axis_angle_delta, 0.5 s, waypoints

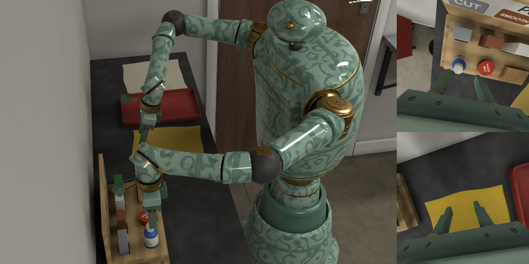R 546 -164 912, 24 -6 -97, -21 -98 1, 50. L 622 257 969, 0 0 -100, -15 -99 -1, 54. Base. Camera 819 1217 2047, -26 -74 -63, -95 33 0

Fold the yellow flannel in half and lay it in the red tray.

right position: -0.2 -0.2 -0.6; rotation: 0.20 0.66 0.73 0.4
left position: -11.4 -16.5 0.0; rotation: -0.09 -0.89 -0.45 3.1; gripper: 5.0
base: 0.0 0.0 0.0
